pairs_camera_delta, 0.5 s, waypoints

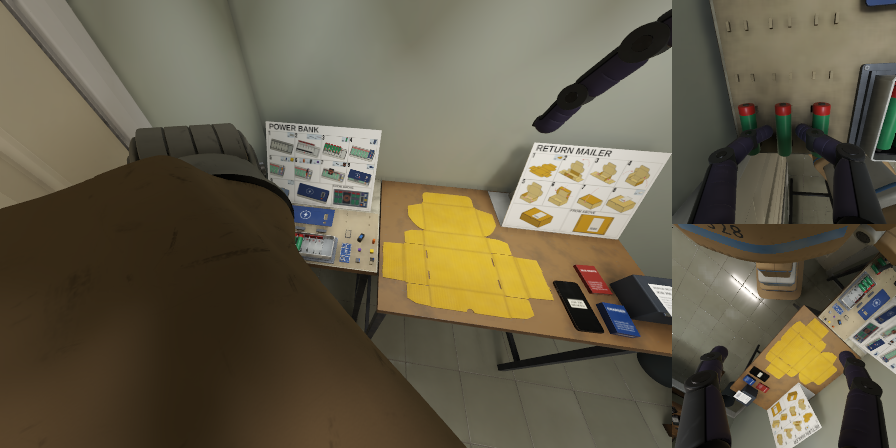R 203 -32 131, 0 61 80, -50 -69 53, 126, tips 0 -74 146, 0 74 147. L -279 64 789, -8 60 80, 99 16 -2, 26, tips 0 22 146, 0 -21 147. Base. Head 60 52. Camera 684, 0 -61 -79

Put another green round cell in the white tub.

R: position x=-1 y=+1 z=-1 rotation rx=-0.1 ry=+0.0 rz=+0.0 index index_x=+0 index_y=+0 index_z=+0 | L: position x=+0 y=+0 z=+0 rotation rx=+0.2 ry=+0.0 rz=+0.7 grip=-13 thumb thumb_x=+0 thumb_y=-6 thumb_z=+0 index index_x=+0 index_y=+7 index_z=-1 | base forward=+0 left=+0 turn_left=+0.0 | head pan=-0.1 tilt=-0.4
